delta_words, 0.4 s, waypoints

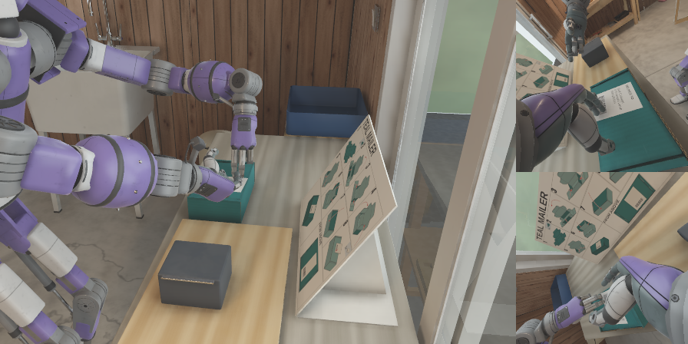R -69 454 895, 12 0 99, 66 75 -8, 37, tips 14 11 124, 15 82 126, 7 43 74, -10 40 66. L -49 551 1078, -4 99 12, -3 -12 99, 57, tips 15 -11 124, 24 -83 126, 6 -83 125, -10 -40 66. Base. Camera 646, 0 47 88, 100 -1 0

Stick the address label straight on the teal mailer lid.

R right 0 open 1t500500500i500500500m500500500r500500500 L down 15 tipaway 0 open 1t500500500i500500500m500500500r500500500 B500500500
